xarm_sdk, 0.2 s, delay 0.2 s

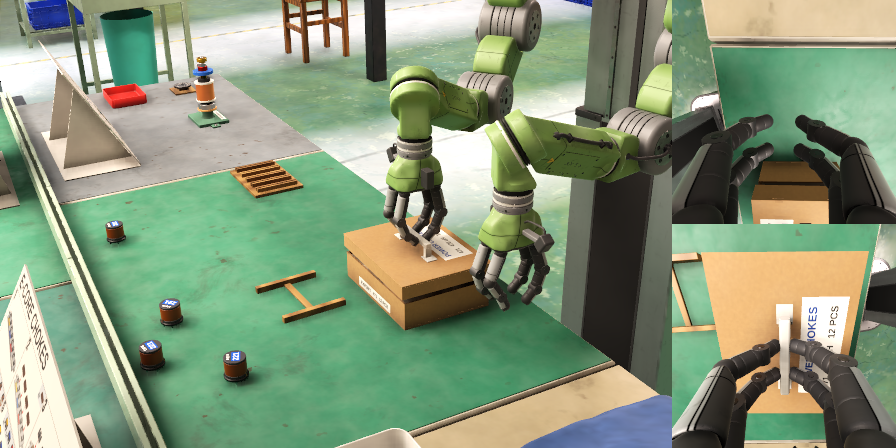R 462 -28 116, 0 -1 -100, -99 16 0, 6, tips 18 -10 147, 18 13 146, -18 12 146, -18 -11 146. L 462 205 97, 0 0 -100, 98 -18 0, 24, tips 19 20 146, 18 -20 147, -18 -20 146, -18 20 146. Base. Camera 1313 1032 779, -49 -76 -43, -83 56 -5
right.set_servo_cartesian([462.1, -27.5, 115.5, -179.9, -0.3, -99.0])
right.set_gripper_position(43)
right.move_thumb(18.2, -9.8, 146.7)
right.move_index(18.4, 12.5, 146.4)
right.move_middle(-18.4, 11.8, 146.2)
right.move_ring(-18.4, -10.7, 146.1)
left.set_servo_cartesian([462.0, 205.1, 97.2, -179.8, 0.0, 79.8])
left.set_gripper_position(160)
left.move_thumb(18.9, 19.7, 146.5)
left.move_index(18.4, -20.0, 146.9)
left.move_middle(-18.4, -19.6, 146.4)
left.move_ring(-18.4, 19.8, 146.2)
base.move(0.0, 0.0, 0.0)

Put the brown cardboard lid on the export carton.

right.set_servo_cartesian([461.5, -25.8, 114.9, -179.8, 0.0, -99.3])
right.set_gripper_position(0)
right.move_thumb(18.1, 4.3, 140.1)
right.move_index(18.4, -8.1, 136.8)
right.move_middle(-18.4, -8.2, 136.8)
right.move_ring(-18.4, 7.8, 137.6)
left.set_servo_cartesian([462.1, 204.8, 97.2, -179.8, 0.0, 79.8])
left.set_gripper_position(158)
left.move_index(18.4, -19.4, 147.2)
left.move_middle(-18.4, -19.3, 145.7)
left.move_ring(-18.4, 19.9, 146.1)
